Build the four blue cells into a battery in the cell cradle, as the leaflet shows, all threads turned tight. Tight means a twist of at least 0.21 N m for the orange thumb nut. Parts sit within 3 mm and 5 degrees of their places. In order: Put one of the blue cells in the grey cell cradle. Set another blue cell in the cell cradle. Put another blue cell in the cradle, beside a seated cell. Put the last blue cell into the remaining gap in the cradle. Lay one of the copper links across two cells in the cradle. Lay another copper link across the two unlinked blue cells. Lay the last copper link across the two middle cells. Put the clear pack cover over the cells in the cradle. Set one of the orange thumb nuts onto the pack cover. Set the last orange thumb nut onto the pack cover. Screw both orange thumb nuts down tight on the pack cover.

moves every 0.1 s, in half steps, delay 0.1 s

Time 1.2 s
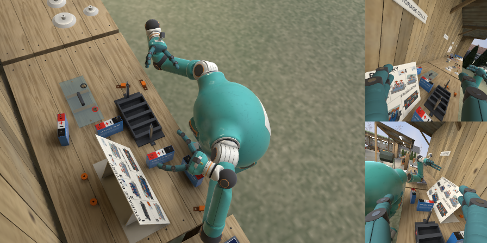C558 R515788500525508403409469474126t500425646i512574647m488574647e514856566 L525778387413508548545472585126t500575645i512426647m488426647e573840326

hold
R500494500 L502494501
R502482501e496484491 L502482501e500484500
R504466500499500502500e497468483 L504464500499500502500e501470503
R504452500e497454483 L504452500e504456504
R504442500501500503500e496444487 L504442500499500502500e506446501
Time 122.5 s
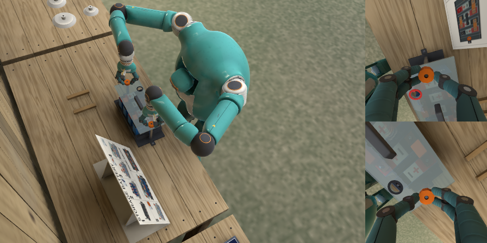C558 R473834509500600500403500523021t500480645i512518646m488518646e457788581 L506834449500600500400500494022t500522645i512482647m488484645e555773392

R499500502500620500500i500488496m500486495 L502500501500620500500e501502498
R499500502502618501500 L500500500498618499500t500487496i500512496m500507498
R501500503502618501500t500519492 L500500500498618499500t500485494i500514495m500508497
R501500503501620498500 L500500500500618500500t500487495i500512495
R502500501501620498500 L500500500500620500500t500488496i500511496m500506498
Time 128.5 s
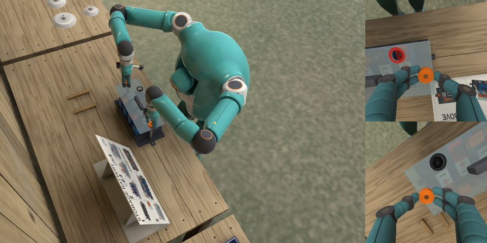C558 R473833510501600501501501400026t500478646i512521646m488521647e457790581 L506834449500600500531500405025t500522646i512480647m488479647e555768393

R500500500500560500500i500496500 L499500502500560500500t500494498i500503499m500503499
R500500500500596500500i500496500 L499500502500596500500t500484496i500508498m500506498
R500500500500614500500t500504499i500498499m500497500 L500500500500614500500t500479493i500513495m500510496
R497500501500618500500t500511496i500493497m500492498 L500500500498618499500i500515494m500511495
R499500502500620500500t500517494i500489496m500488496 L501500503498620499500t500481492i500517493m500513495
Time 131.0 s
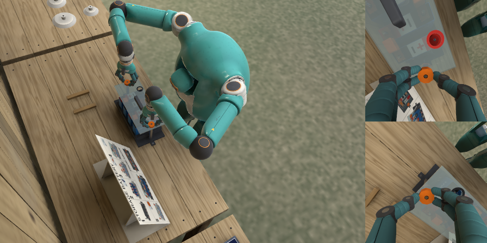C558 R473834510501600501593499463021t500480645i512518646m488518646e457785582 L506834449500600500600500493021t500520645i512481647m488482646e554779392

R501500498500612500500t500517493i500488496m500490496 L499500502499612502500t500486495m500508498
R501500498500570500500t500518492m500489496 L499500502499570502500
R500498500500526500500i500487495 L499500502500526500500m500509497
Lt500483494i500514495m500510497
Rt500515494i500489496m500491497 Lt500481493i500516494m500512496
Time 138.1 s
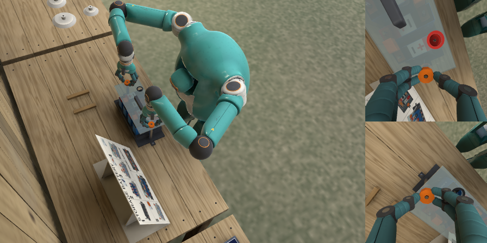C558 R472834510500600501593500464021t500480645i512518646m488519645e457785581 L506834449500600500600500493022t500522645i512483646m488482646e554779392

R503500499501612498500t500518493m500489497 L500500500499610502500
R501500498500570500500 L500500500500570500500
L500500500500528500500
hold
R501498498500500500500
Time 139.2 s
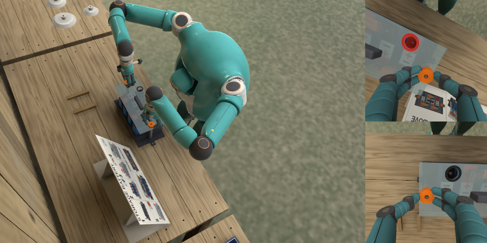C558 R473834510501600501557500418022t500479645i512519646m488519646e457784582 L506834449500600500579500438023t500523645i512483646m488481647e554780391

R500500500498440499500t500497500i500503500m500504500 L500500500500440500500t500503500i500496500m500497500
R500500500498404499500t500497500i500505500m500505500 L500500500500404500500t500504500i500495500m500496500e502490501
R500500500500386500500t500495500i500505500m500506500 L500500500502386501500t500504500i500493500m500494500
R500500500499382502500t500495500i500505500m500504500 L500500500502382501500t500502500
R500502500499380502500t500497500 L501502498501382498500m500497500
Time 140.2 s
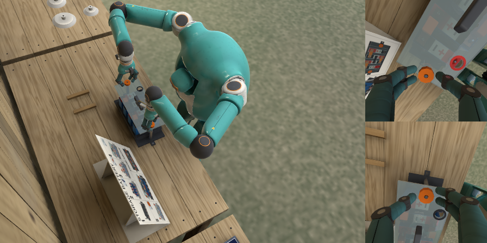C558 R473834509501600501565499576037t500472645i512526646m488526646e457786581 L506834449500600500540500592037t500528645i512474646m488474647e555777392

R500500500497382501500 L500500500500382500500
R500498500499382502500 L500500500500382500500
R500498500500382500500 L500498500502382501500e503488499
R500500500500382500500 L501500498502382501500
R500502500500382500500 L502500501500382500500
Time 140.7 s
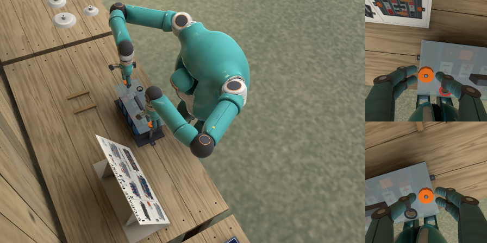C558 R472834509501600501463500593037t500472645i512526646m488526646e457787581 L506834449500600500437500578037t500528645i512474646m488474647e555775392

R500500500498380499500 L500500500500382500500
R500500500498382499500 L500500500500382500500
R500500500499382502500 L500500500502380501500e502488501
R500500500499382502500 L500500500502380501500
R500500500500382500500e501496503 L500500500500382500500
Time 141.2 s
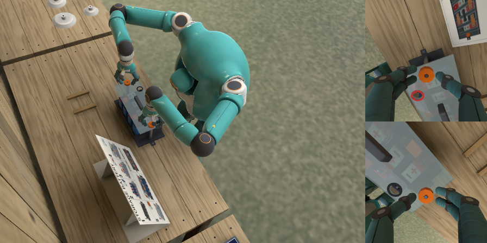C558 R473834509500600500400500510037t500472645i512526646m488526646e457789581 L506834449500600500402500480037t500528645i512474646m488474647e555773392

R500500500500382500500 L500500500500382500500
R500498500498382499500 L500498500502382501500
R500502500500380500500 L500502500503382499500
R500500500500380500500 L500500500501382498500
R500500500500380500500 L500500500500382500500e499486502
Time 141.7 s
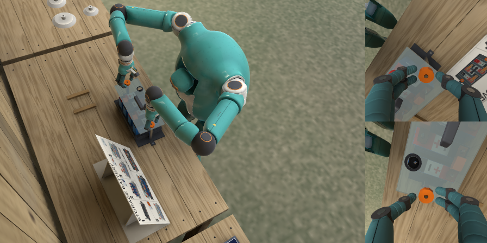C558 R473834509501600500446501416037t500472645i512526646m488526646e457789581 L506834449500600500472500404037t500528645i512474646m488474647e555771392

R500500500498390499500 L500500500500390500500
R500500500500432500500 L500500500502432501500
R500500500500474500500 L500498500500474500500
R500500500 L500500500
L500500500500500500500
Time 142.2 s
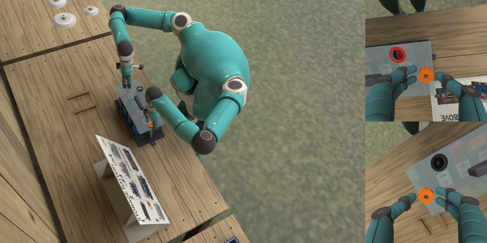C558 R473834509502600501507500400037t500472645i512526646m488526646e457790581 L506834449500600500535500406037t500528645i512474646m488474647e555769392

Rt500504500i500497500m500497500 Lt500497500i500504500m500505500
R500500500500506500500t500511500i500490500m500490500 L500500500500506500500t500489500i500510500
R500500500500510500500t500505499i500497500m500497500 L500500500500510500500m500505500
R500500500500514500500t500502500i500499500 L500500500500514500500t500496500i500504500m500505500
R500500500500524500500i500496500m500501500 L499500502500524500500t500502500m500505500
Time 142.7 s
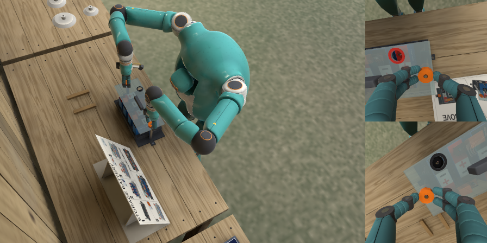C558 R473834510502600501502501400026t500478645i512521646m488521646e457790581 L507834449500600500530500405024t500521646i512481647m488478647e555769392

R500500500500560500500i500496500m500501500 L499500502500560500500t500498500i500501500m500501500
R500500500500596500500 L500502500500596500500t500489497i500506498m500505498
R500500500502614501500t500503499m500499500 L500502500500614500500t500481493i500512496m500509496e500506500
R497500501502618501500t500510497i500494498m500494499 L499500502500618500500t500478491i500515495m500513495
R497500501500620500500t500516494i500489496m500489497 L499500502500620500500m500513495
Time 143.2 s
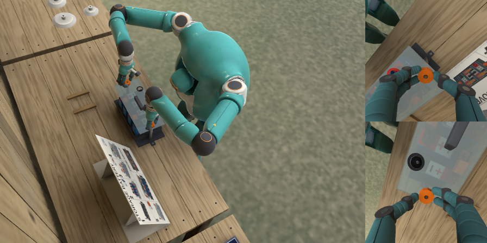C558 R473834509501600500434501425026t500477645i512519647m488522646e457790581 L507834448500600500459500409022t500521646i512483646m488481646e555771392

R497500501500620500500 L499500502500618500500
R497500501500620500500t500516494i500488496m500491497 L500500504498620499500m500513495
R497500501500618500500t500518493i500487495m500490496e499488502 L500500504498618499500e497502501
R496498503500620500500 L501500503500618500500
R498498503500620500500 L503500504500620500500
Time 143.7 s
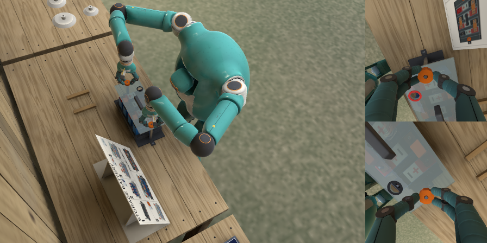C558 R473834509501600500403501523021t500479645i512517646m488518645e457788581 L506834448500600500400500494021t500520645i512483646m488481646e555773392

R499498502502620501500m500491497 L503500504500620500500
R499498502503620499500 L503500504498618499500
R499498502501620498500 L503500502498618499500
R498498504500618500500 L504500502500620500500e501502498
R501498503502618501500 L504500502500620500500
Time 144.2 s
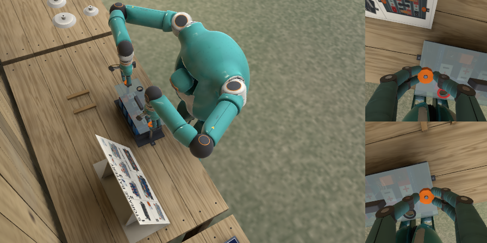C558 R472834509501600500477500597021t500479645i512517646m488518645e457787581 L506835449500600500449500586021t500520645i512483646m488481646e554776392

R501498503502620501500 L504500500498620499500
R501498503500620500500 L504500500498618499500
R501498503500620500500 L503500499498618499500
R502498501501618498500e502488501 L503500499498618499500
R502498501501618498500 L504500497498618499500
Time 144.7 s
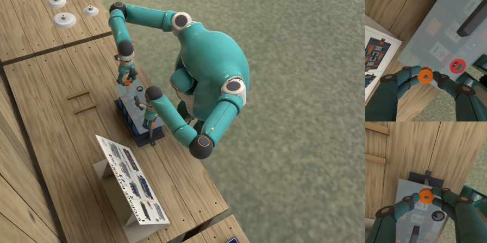C558 R472834510500600500576500565021t500479645i512517646m488518645e457787581 L506835449500600500553500585021t500520645i512483646m488481646e554778392

R502498501501620498500 L502500497498618499500
R502498501501614498500 L502500496498612499500e501502498
R500500500500500500500 L500500500500500500500
L500500500
hold
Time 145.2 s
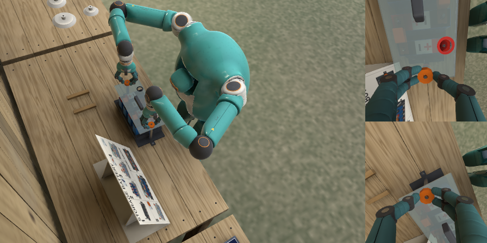C558 R472834510501600500599499516021t500480645i512518646m488518645e457785582 L506835449500600500590500544021t500520645i512483646m488480646e554779392

hold
hold
hold
L501500498500504500500
L501500498500510500500
L501500498500514500500
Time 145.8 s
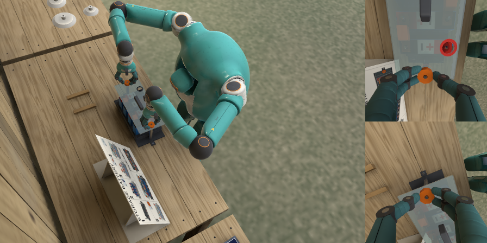C558 R472834510501600501599499517021t500480645i512518646m488518645e457785582 L506835449500600500590500544021t500520645i512483646m488480646e554778392

L501500498500522500500
L501500498498552499500
L503500499498582499500
L503498499500598500500
L503498499500600500500
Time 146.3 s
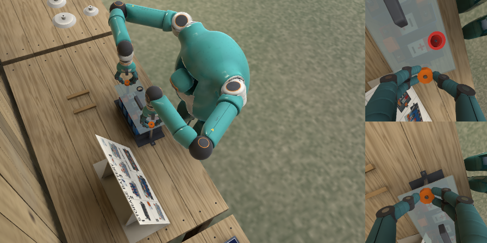C558 R472834510501600501599499517021t500480645i512518646m488518645e457785582 L507835449500600500600500499021t500520645i512483646m488480646e554779392

L501498498500598500500
L501498498500592500500
L501498498499558502500
L502498501499522502500i500515494
hold
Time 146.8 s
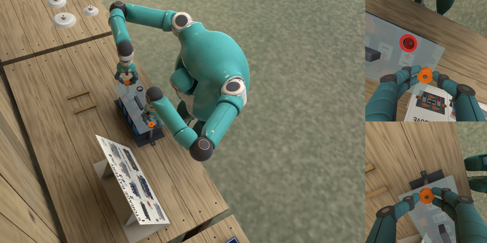C558 R472834510501600501599499517021t500480645i512518646m488518645e457785582 L507835449499600501575501434021t500519645i512483647m488480646e555781391

hold
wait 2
L500498500498496499500t500490496i500508497m500507498
L500498500500490500500t500501500i500501500m500501500
L502498501500486500500t500502500i500499500m500499500
L502498501500476500500t500502500i500497500m500497500
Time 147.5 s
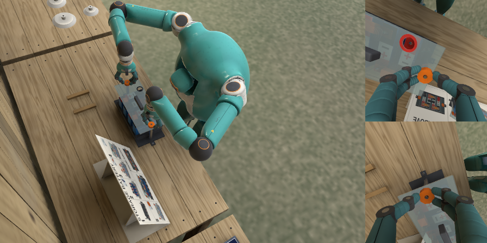C558 R472834510501600501599499517021t500480645i512518646m488518645e457785582 L507835449500600500577500436022t500520645i512482646m488479646e555781391

L500500500500440500500t500503500i500496500m500497500e499490502
L497500501500404500500t500505500i500492500m500494500
L497500501500386500500t500505500
L497500501502382501500m500498500
L497500501502382501500
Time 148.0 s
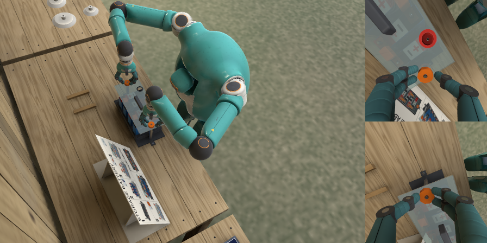C558 R472834510501600501599499517021t500480645i512518646m488518645e457785582 L507834449500600500600500494034t500526646i512475647m488473647e554780392

L498498499502380501500e502490501
L500500500500380500500
L500498500500382500500
L500500500500382500500
L499500497502382501500
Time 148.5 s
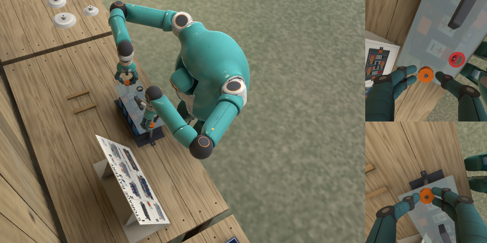C558 R472834510501600501599499517021t500480645i512518646m488518645e457785582 L506834449500600500551500586037t500527646i512473647m488473647e554778392

L499500497502382501500e503488499
L500500500500382500500
L500498500500382500500
L503498499502380501500
L503500499502380501500
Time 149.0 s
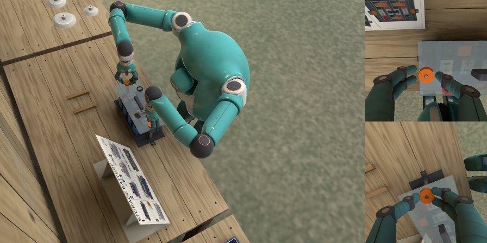C558 R472834510501600501599499517021t500480645i512518646m488518645e457785582 L506834448500600499448500585037t500527646i512473647m488473647e554776392

L502500501500382500500
L500500500500382500500e501488503
L500500500502382501500
L500498500502380501500
L502500501501382498500
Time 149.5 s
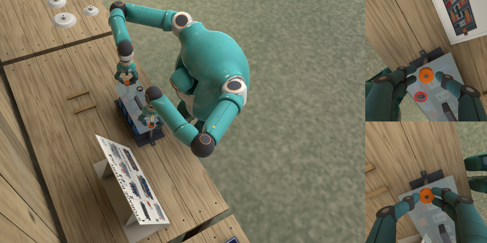C558 R472834510501600501599499517021t500480645i512518646m488518645e457785582 L506834448500600500400500492037t500527646i512473647m488473647e555774392

L500500500500382500500e500488500
L500500500500382500500
L502500501502382501500
L501498503502382501500
L499498502500380500500
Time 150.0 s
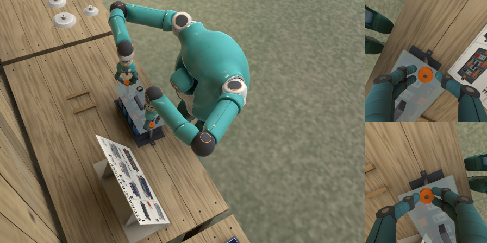C558 R472834510501600501599499517021t500480645i512518646m488518645e457785582 L506834448500600500461500408037t500527646i512473647m488473647e555772392

L500500500500388500500e499486502
L500500500500430500500
hold
L500500500500496500500
hold
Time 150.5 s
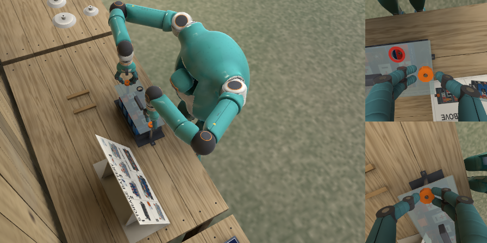C558 R472834510501600501599499517021t500480645i512518646m488518645e457786582 L506834448500600500534500406037t500527646i512473647m488473647e555770392

hold
L500500500500506500500t500496500i500505500m500505500
L500500500500510500500t500492500i500508500m500508500
L500498500500514500500t500494499i500504499m500504499
L500498500500524500500t500497500i500503500m500503500
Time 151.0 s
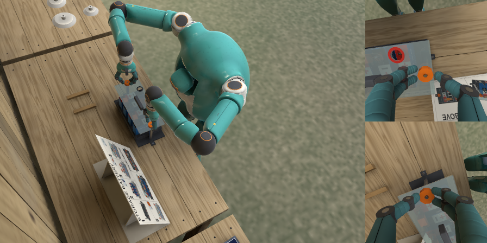C558 R472834510501600501599499517021t500480645i512518646m488518645e457785582 L506834448500600500531500405030t500524646i512477647m488476647e555770392

L499500502500560500500i500505500m500502500
L499500502500596500500m500501500
L499500502500614500500i500502500
L500500500500618500500t500491497i500505498m500506498
L500500500498618499500t500484494i500511495m500511496e500504500
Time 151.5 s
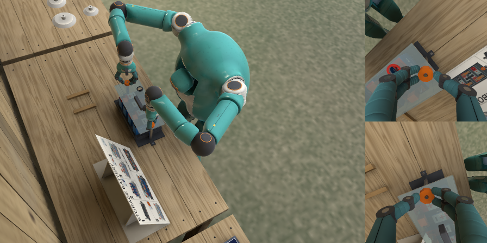C558 R472834510501600501599499517021t500480645i512518646m488518645e457785582 L506834449500600500468500405026t500523646i512480647m488479647e555772392

L501500503498618499500t500483493i500512495m500513496
L501500503500618500500t500487495i500509497m500510497
L502500501500618500500t500486495m500510497
L502500501499618502500t500484494i500510496m500511496
L503500504499616502500t500482493i500511496m500513496e500502500
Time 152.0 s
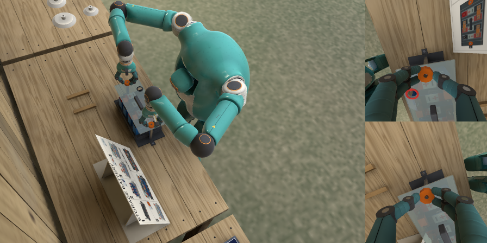C558 R472834509501600501599499517021t500480645i512518646m488518645e457785582 L506834448500600500401500483022t500520645i512482646m488481646e555774392

R500500500500500500500 L501500503500454500500
L502500501501408498500
Lt500483493m500514495
Li500507498m500516494
hold
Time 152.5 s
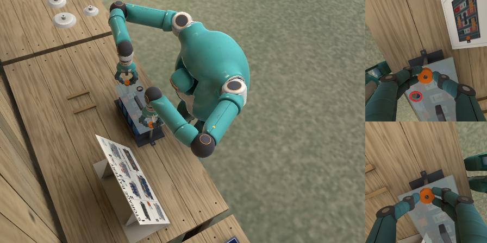C558 R472834509501600501599499516021t500480645i512518646m488518645e457785582 L506834448500600500401500486020t500520645i512485645m488479647e555774392

R502500501500506500500
R502500501500520500500
R502500501500530500500
R502500501500534500500
R502500501500526500500
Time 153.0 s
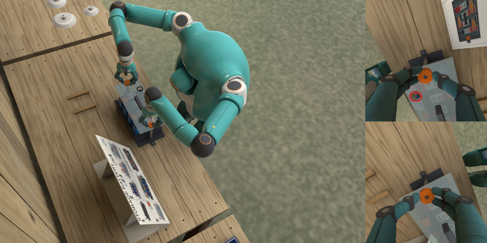C558 R472834510501600501600499504021t500480645i512518646m488519645e457785582 L506834448501600500401501487020t500519645i512485645m488479646e555774392

R502500501500514500500
Lt500482493m500518494
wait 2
R502498501t500509497i500493498m500494498 L500498504t500491497i500503499m500509497
Rt500499500i500499500m500499500 Lt500501500i500501500m500501500
Rt500499500i500502500m500502500 L500496504t500502500i500499500m500499500
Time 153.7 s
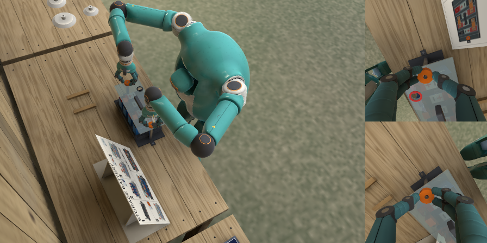C558 R472834509501600501600499493023t500479645i512519646m488519645e457785582 L506834448501600500401501487021t500520645i512485646m488478647e555774392

R499494502t500498500i500503500m500503500 L502494505t500503500i500497500m500498500
R499486502t500498500i500504500m500505500 L500484504t500503500i500496500m500496500
R500474504499500502500t500493500i500509500m500509501 L502472501499498502500t500507500i500489500m500492500
R499454511496500507500t500487500i500514500m500513501 L508454493498498508500t500513500i500480500m500487500
R497438521491500513500t500489500m500511501 L518440485496500516500i500484501m500490500
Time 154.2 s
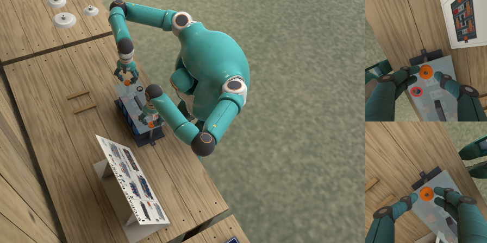C558 R472830510500600500600500492035t500473645i512525646m488525646e457784582 L506830448499600500401499486034t500526645i512478646m488473647e555772392

R494434540484500525500i500508500 L532434472492500527500
R491438554479500534500m500504500 L541438463490500535500i500497500
R491446554480500532500 L541446463490500535500
R493458546485500528500 L535456469490500531500t500501500
R494472531489500519500 L523472479493500521500
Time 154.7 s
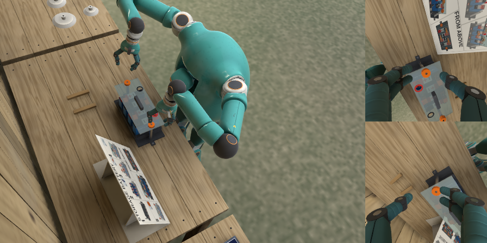C558 R470814521475596484597523490054t500464645i512535646m488535647e464773599 L515814440472596492405471487054t500536645i512464646m488465647e574763386

R495482518493500512500 L513484484496498511500
R495492509
L501498498499500502500
hold
hold
